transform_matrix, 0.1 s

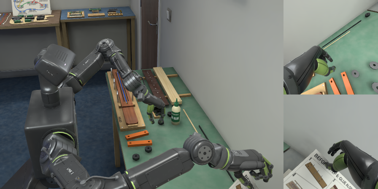R 600 -487 280, 44 -19 -88, 90 6 43, 30, tips 15 24 124, 24 69 125, 6 69 125, -10 40 66, -21 39 59. L 455 80 130, 0 -7 -100, -100 0 0, 7, tips 15 -31 125, 15 -63 125, 7 -43 74, -10 -40 66, -22 -39 59. Base. Camera 151 -1050 916, 18 86 -48, 98 -21 0
right matrix: 0.026 0.898 0.439 0.600 0.981 0.063 -0.185 -0.487 -0.194 0.435 -0.879 0.280; gripper: 0.030; thumb: 0.015 0.024 0.124; index: 0.024 0.069 0.125; middle: 0.006 0.069 0.125; ring: -0.010 0.040 0.066; little: -0.021 0.039 0.059
left matrix: -0.004 -1.000 0.003 0.455 -0.997 0.004 -0.071 0.080 0.071 -0.003 -0.997 0.130; gripper: 0.007; thumb: 0.015 -0.031 0.125; index: 0.015 -0.063 0.125; middle: 0.007 -0.043 0.074; ring: -0.010 -0.040 0.066; little: -0.022 -0.039 0.059
base: 0.000 0.000 0.000

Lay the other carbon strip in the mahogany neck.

right matrix: 0.026 0.898 0.440 0.608 0.981 0.063 -0.186 -0.469 -0.195 0.436 -0.879 0.295; gripper: 0.031; thumb: 0.014 0.023 0.124; index: 0.024 0.070 0.125; middle: 0.007 0.070 0.125
left matrix: -0.004 -1.000 0.003 0.455 -0.997 0.004 -0.072 0.079 0.072 -0.003 -0.997 0.131; index: 0.016 -0.063 0.126; little: -0.022 -0.039 0.060
